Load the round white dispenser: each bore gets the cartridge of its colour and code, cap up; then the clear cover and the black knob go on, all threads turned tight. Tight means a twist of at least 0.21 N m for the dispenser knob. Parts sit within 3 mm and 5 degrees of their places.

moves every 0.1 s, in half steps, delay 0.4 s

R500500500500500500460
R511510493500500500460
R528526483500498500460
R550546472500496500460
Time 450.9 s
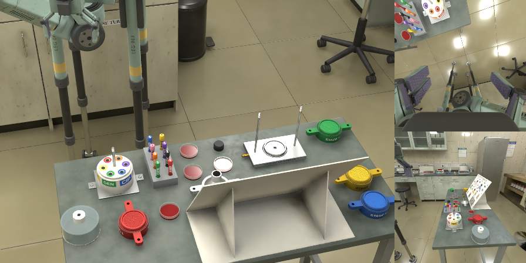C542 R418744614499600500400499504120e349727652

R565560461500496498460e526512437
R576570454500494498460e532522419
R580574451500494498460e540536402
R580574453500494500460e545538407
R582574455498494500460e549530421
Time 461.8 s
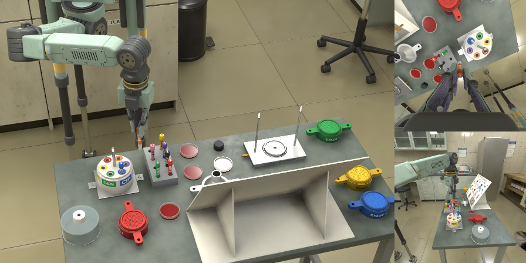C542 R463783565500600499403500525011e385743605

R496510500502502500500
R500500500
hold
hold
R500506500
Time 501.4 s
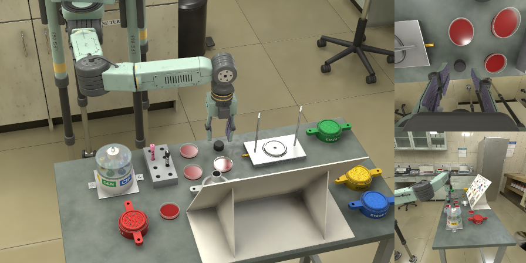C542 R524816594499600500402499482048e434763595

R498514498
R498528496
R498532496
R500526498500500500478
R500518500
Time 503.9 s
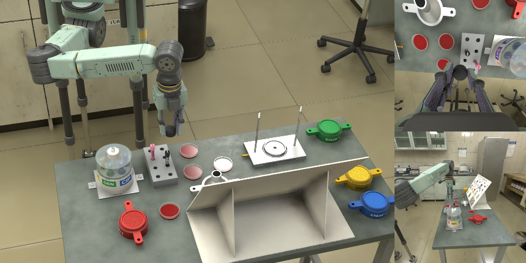C542 R485792575501600500406501466030e402754597

R409484455500492500500
R422488461500494502500
R447500474500496502500
R470510484
R489510495
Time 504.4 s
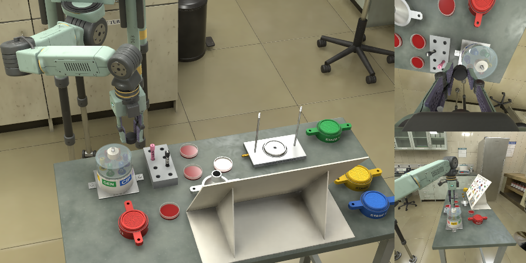C542 R458787562501600500409500459030e383753602

hold
hold
hold
hold
R502502498
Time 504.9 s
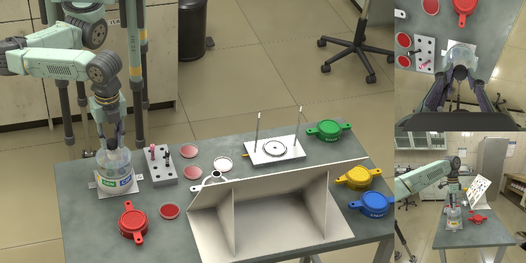C542 R448788557500600500410500456030e377754605

R504504498
R502506498
R500508500
R500510500
R500510500
R500510500e498496502
R500508500e498492504
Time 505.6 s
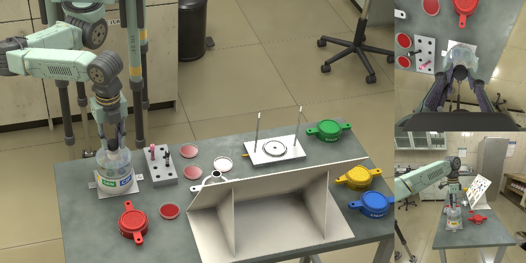C542 R448788557500600500410500457030e377755604

Re497488506
R500502500
hold
hold
R500502500500544500506
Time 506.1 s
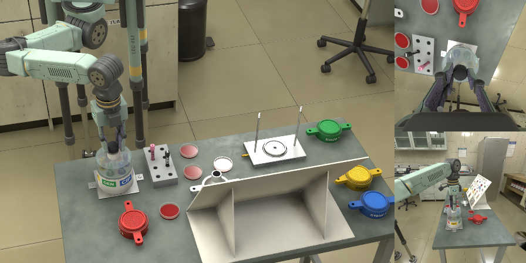C542 R448791557500600500410500457030e376754605

R500502500500590500500
R498502500500612500500
R500502500500614500500
R500502500500614500500
R500502500500612500500
